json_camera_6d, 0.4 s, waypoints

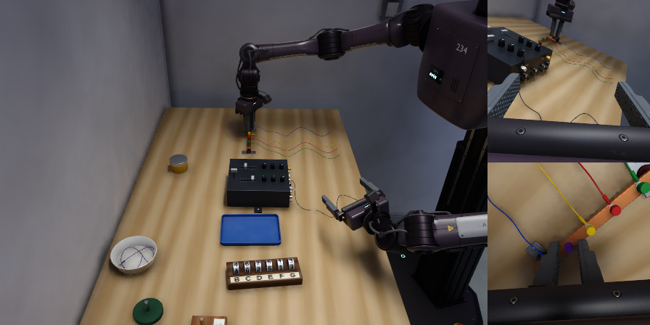R 22 -138 1628, 1 83 56, -63 44 -64, 20. L 277 79 1157, -36 -47 81, 90 -39 17, 110. Base. Camera 1652, 0 -83 -56
{"right": {"position": [0.022, -0.138, 1.628], "rotation": [0.780, 0.347, -0.521, -0.626, 0.445, -0.641], "gripper": 0.020}, "left": {"position": [0.277, 0.079, 1.157], "rotation": [-0.238, -0.793, -0.561, 0.904, -0.392, 0.170], "gripper": 0.110}, "base": [0.000, 0.000, 0.000]}

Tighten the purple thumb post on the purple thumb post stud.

{"right": {"position": [0.022, -0.143, 1.625], "rotation": [0.781, 0.347, -0.520, -0.625, 0.445, -0.641], "gripper": 0.020}, "left": {"position": [0.277, 0.079, 1.157], "rotation": [-0.237, -0.793, -0.561, 0.904, -0.392, 0.171], "gripper": 0.110}, "base": [0.000, 0.000, 0.000]}
